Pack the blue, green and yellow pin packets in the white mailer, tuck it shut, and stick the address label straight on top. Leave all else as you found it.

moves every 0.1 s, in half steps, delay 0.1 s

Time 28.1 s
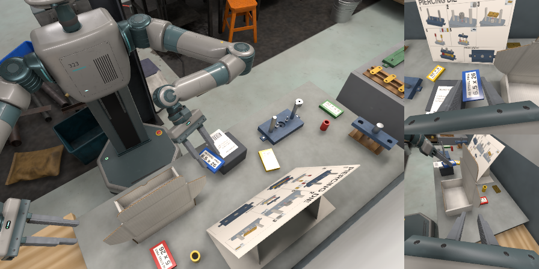C556 R408676294566574510515500401036e307677326 L498696357550573453432500427056e529657446

Re504502498 L374498443500522500500e444466405
L380494432500520500500e437472404
L382498429500520500500e436494408
Re510502498 L385504423499520502500e430504412
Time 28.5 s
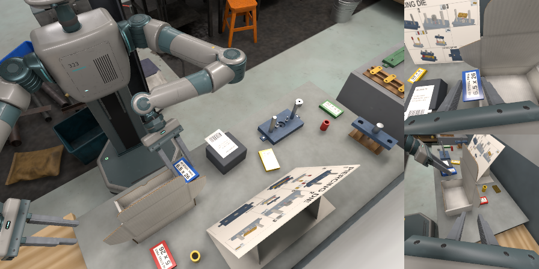C556 R408676294566574510515500401036e307676326 L476696347544573448423501436056e520651429

L390510422499520502500e431512420
L402516427499518502500e434514430
L418518435497516500500e442512442
L442514454497512500500
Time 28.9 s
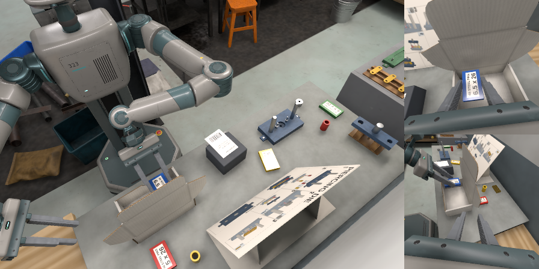C556 R408676294566574510515500401036e307677326 L458699333537574444417500445056e508651414

L463510472
L483502489
L494500498500502500500
hold
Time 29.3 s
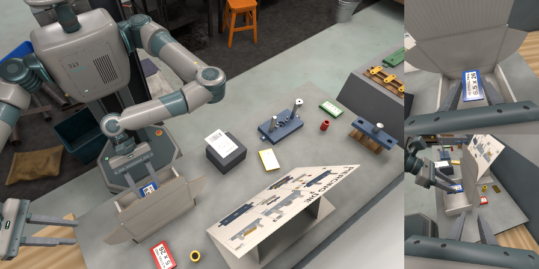C556 R408676294566574510515500401036e307677326 L452701327535573442414500448056e502653409

L500496503
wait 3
L502496504
L503496505
hold
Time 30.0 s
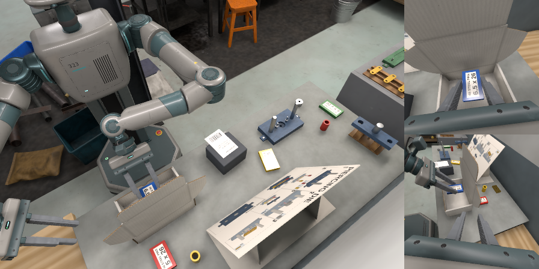C556 R408676294566574510515500401036e307677326 L452701327535573442414500449056e502653409

hold
hold
L502522501
L503552500
L505584497498500499500
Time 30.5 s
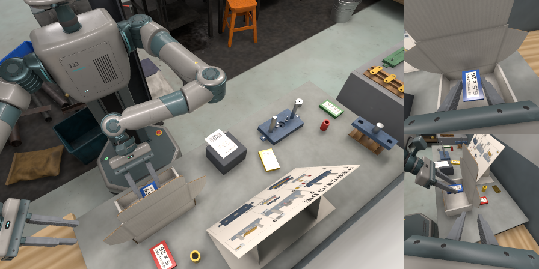C556 R408676294566574510515500401036e307677326 L452701327535573442414500449056e502653409

L507598495
L506590499
L503570503
L500540503
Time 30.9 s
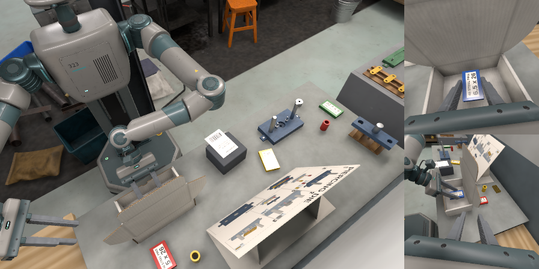C556 R408676294566574510515500401036e307677326 L453718326535573441414500449056e502664409

L500520503499500502516
L500506503
hold
hold
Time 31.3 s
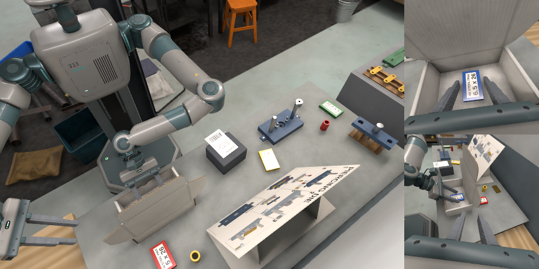C556 R408676294566574510515500401036e307677326 L453723326535573441414500449072e502668410

hold
hold
L506472505500502500500e506478502
L512442507500506500510e518458510
L524406512500508500500e529438519
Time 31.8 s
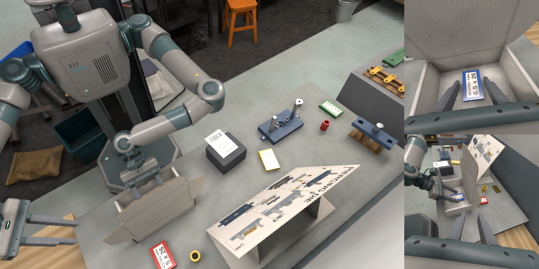C556 R408676294566574510515500401036e307677326 L453723326535573441414500449072e502667410

L533390517500510500500e541428532
L552388528500508500500
L572404539500508500500
L592432552
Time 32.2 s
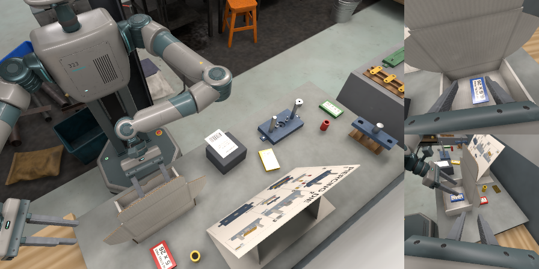C556 R408676294566574510515500401036e307677326 L458706329532573439412500453082e509655415

L608458561
L616478567e574492608
Re507500498 L620486568500498500500e571494615
L620492568500496500500e561494615
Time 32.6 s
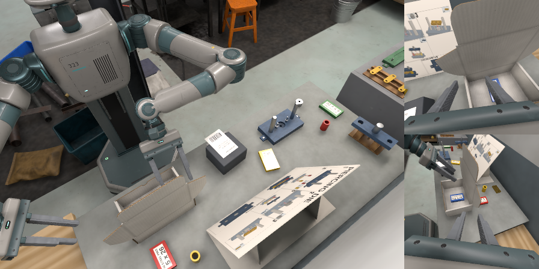C556 R408676294566574510515500401036e307677326 L476697338530573438410500455082e522651432

L620496568500494500500
L623494565500494500500
L623496568500494500500
L623498568500494500500e533500618
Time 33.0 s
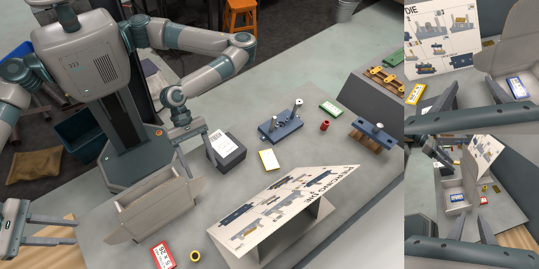C556 R408676294566574510515500401036e307677326 L497696349532573439412500453082e532650453

L620498568500492500500
L621498566500492500500
L621496566500492500500
L621498566500492500500
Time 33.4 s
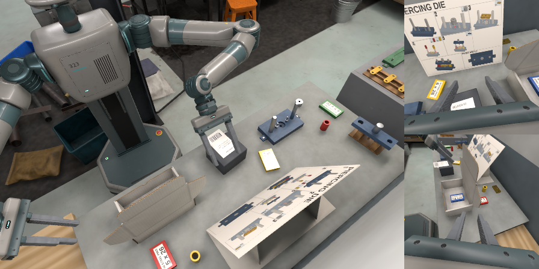C556 R408676294566574510515500401036e307677326 L518696361534573441414500450082e538651474

L621498566500492500500e504500596
L620498568500492500500e500498591
L620496568500492500500e497498586
L619496570501492498500e495502579
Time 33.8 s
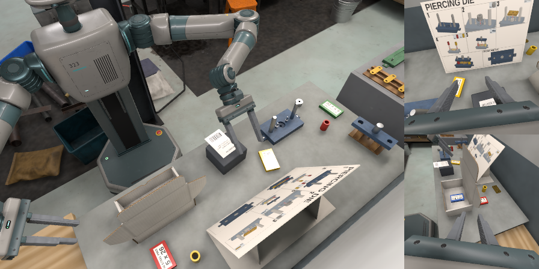C556 R408676294566574510515500401036e307677326 L539695372537573442416499446082e539651492

L619496570501490498500e493502572
L618496571500490500500e492504566
L618498571498492499500e489504564
L618498571498492499500e490504556
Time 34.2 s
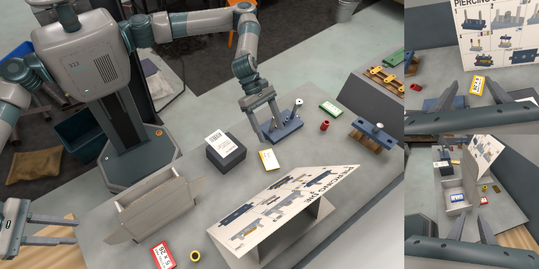C556 R408676294566574510515500401036e307677326 L560695384540573445419500442082e538651506

L618500574500492500500e489502548
L616502573500492500500e490502541
L615504574500492500500e490500534
L612506574
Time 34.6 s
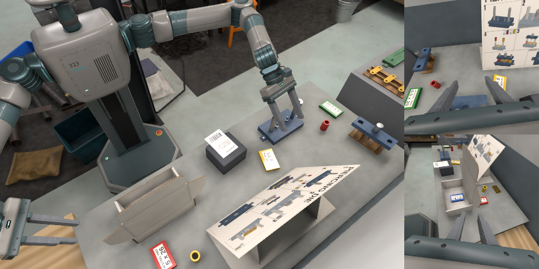C556 R408676294566574510515500401036e307677326 L581696396542573446421499438082e536652516

L613508577500496497500
L611512579500496497500
L610516580
L606518582
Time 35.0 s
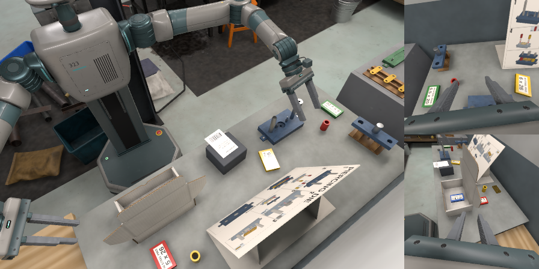C556 R408676294566574510515500401036e307677326 L601698409543573447423499436082e534652522

L602522584500502500500
L596526587500504500500
L588530591501506498500
L577530586500506497500
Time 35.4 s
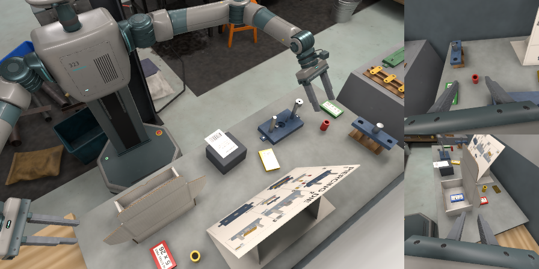C556 R409676294566574510515500401036e307677326 L619702424542573447423499437082e534653523

L566528577500506497500
L547520557
L529512537501504498500
L512504517
